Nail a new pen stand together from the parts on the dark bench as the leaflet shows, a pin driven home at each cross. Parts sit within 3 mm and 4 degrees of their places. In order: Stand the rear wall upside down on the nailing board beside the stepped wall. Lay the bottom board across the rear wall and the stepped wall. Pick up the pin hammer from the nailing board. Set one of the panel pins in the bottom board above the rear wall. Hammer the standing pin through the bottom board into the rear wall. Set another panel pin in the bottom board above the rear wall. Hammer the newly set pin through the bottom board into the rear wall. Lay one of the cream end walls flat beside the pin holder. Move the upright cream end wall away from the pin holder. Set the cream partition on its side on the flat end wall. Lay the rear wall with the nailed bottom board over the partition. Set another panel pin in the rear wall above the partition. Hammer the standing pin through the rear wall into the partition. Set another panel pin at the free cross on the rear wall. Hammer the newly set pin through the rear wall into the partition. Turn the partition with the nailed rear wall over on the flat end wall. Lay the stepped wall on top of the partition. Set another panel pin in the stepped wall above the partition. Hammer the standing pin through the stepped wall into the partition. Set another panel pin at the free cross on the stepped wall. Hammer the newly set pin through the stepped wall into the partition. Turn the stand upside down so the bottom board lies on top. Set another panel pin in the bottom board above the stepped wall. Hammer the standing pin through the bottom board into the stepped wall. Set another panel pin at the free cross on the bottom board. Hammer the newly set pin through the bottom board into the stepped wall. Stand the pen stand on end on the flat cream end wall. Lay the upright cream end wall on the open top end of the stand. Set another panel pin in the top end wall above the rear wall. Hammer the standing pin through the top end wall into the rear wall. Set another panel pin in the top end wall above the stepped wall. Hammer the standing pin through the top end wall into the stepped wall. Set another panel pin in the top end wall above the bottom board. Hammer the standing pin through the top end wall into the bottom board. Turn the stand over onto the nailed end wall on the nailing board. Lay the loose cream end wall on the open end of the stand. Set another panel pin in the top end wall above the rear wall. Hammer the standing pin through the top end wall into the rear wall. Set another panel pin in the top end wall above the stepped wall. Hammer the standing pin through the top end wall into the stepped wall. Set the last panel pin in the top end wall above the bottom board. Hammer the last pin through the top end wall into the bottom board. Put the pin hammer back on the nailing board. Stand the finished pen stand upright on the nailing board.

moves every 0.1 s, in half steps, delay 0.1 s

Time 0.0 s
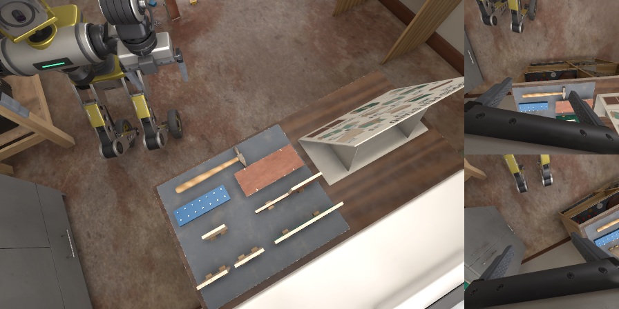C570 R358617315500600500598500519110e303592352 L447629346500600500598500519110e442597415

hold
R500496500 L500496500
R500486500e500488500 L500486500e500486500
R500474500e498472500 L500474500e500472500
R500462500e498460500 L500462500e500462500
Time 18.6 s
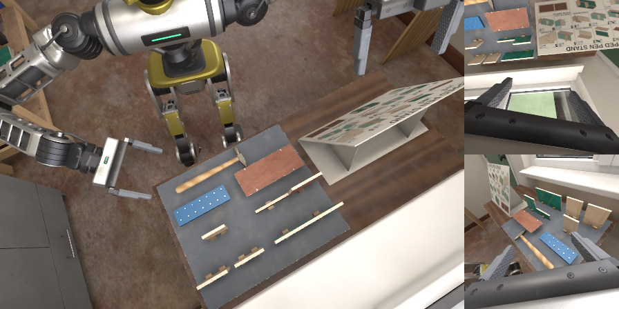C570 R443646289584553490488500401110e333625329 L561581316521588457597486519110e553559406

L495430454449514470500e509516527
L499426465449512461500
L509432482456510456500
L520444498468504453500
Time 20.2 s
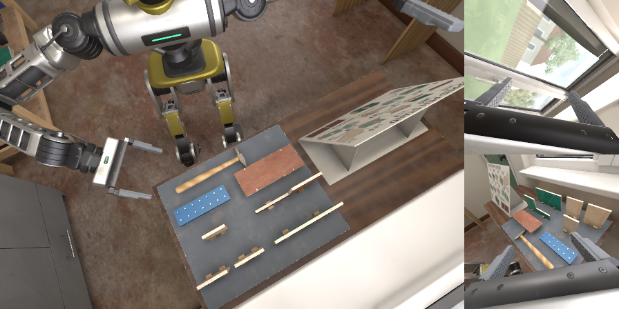C570 R443646289584553490488500401110e333625329 L560541311518465408514408538110e565587427

L383532489484544420500
L366550494481544418500
L355566501481546416500
L349584508480546412500
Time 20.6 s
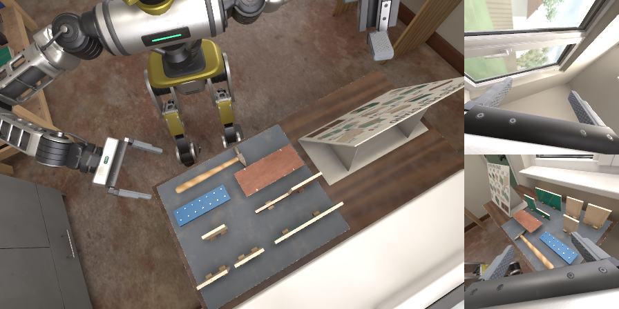C570 R443646289584553490488500401110e333625329 L535550309466459416475418551110e573603419

L348602516478546411500e517546431
Re500498498 L356616523476548411500e514536426
L371628528476548411500e509526425
Re500502500 L379642537475550405500e505514422
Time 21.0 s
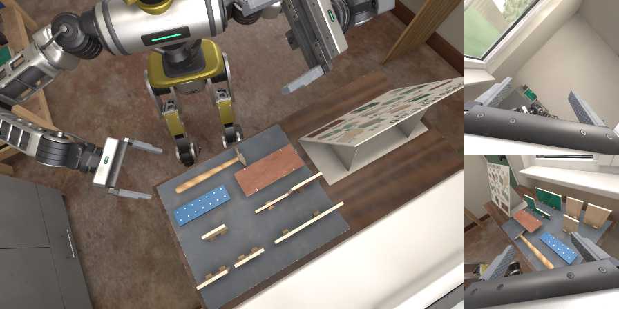C570 R443646289584553490488500401110e333624329 L505571313422483439453452574110e576612405

L403648536475548409500e501506422
L433642534476546413500e497496427
L457638529476546413500e493490426
Re500498500 L478630525477542415500e488484431
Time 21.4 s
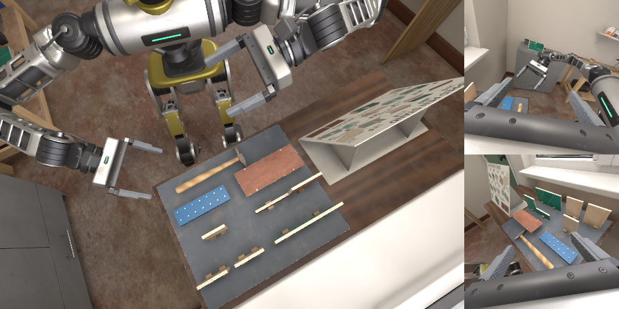C570 R443646289584553490488500401110e333625329 L485602320411534469467498594110e577613389

L499618516479540418500e487480437
L518604511480536422500e484478442
L533588501481534426500e483476448
L540572496484530430500e482470453
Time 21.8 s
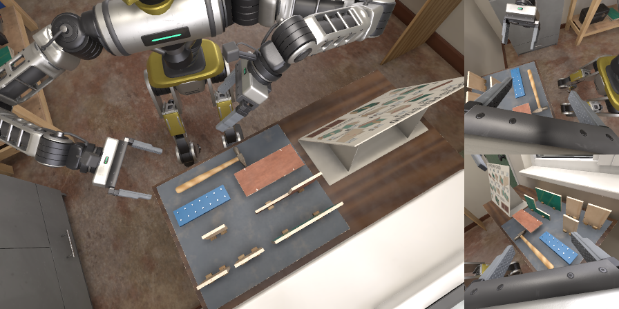C570 R443645289584553490488500401110e333625329 L486626323438577483502524597110e574610375

L545556491486526433500e480472453
L549540488488524439500e480468461
L549528488489520445500
L546518487488516451500
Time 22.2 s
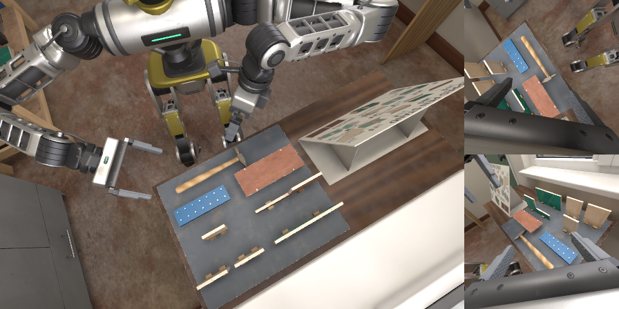C570 R443646289584553490488500401110e333625329 L496637321476596483533525591110e570604366

L540510486489514457500
L534504487492512463500e486478480
L529500490494508469500e489478486
L523498491495506476500e492486489
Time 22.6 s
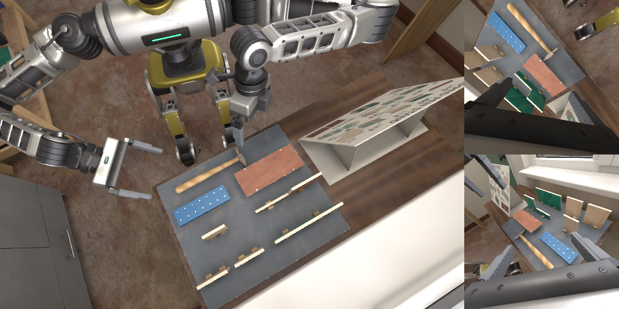C570 R443646289584553490488500401110e333625329 L504639318504597477548518586110e567599361

L515498495497504484500e492490491
L509498496498502490500
hold
hold
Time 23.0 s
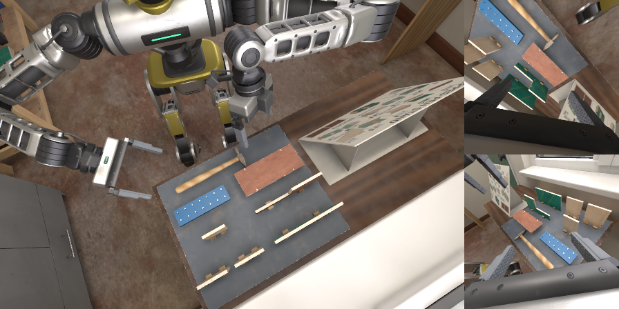C570 R443646289584553490488500401110e333624329 L507639317514596475552515584110e565597360

L502506479505492505460
L505510456511482512460
L511518433516472519460
L516522417517466523460
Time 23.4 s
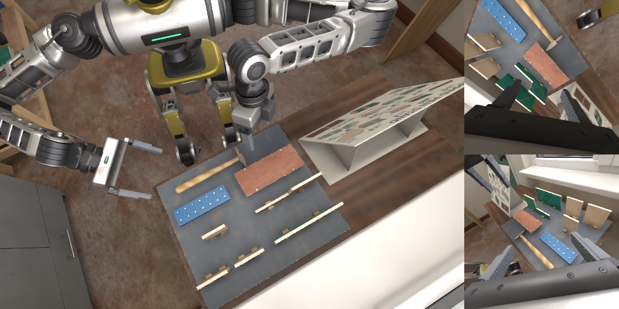C570 R443646289584553490488500401110e333624329 L508640311510598481544513589070e565598358

L523530412517462523466
L531534410517460521500
L539538412512458518500
L548540417509458516500
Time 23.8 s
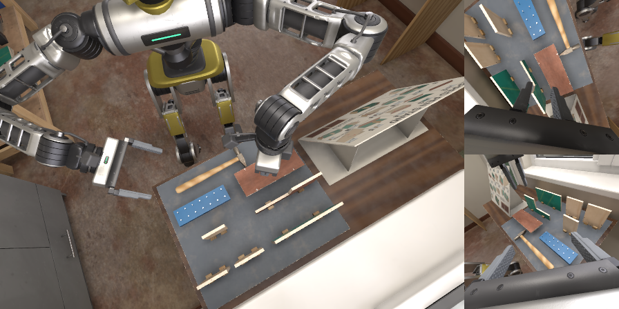C570 R443646289584553490488500401110e333624329 L514647292497600495516506599036e561603351

L556544423507458515500
L563544426504458511500
L570544433502460508500
L576544440501460506500
